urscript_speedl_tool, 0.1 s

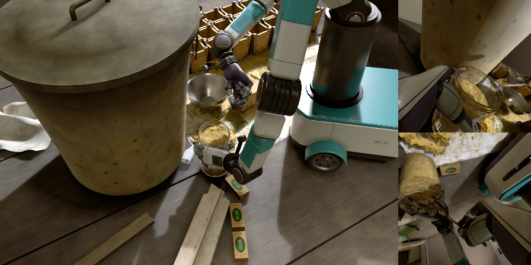R 75 925 1003, -16 4 -99, 73 68 -9, 0, tips 16 41 121, 24 53 121, 6 55 122, -8 29 64, -17 31 56. L 4 1071 961, 5 44 90, 100 -6 -2, 93, tips 11 11 120, 22 -113 114, 3 -106 122, -13 -105 119, -28 -97 101. Camera 1204, -3 72 69, 100 4 0

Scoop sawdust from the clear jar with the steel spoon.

speedl(in_tool([0.015, 0.076, -0.135, -0.34, 0.16, -0.53]), a=5) # right
rq_move(255) # right
set_thumb([0.000, 0.000, 0.000]) # right
set_index([0.000, 0.000, 0.000]) # right
set_middle([0.000, 0.000, 0.000]) # right
set_ring([0.000, 0.000, 0.000]) # right
set_little([0.000, 0.000, 0.000]) # right
speedl(in_tool([0.000, 0.000, 0.001, 0.00, 0.00, 0.00]), a=5) # left
rq_move(6) # left
set_thumb([0.000, 0.000, 0.000]) # left
set_index([0.000, 0.000, 0.000]) # left
set_middle([0.000, 0.000, 0.000]) # left
set_ring([0.000, 0.000, 0.000]) # left
set_little([0.000, 0.000, 0.000]) # left
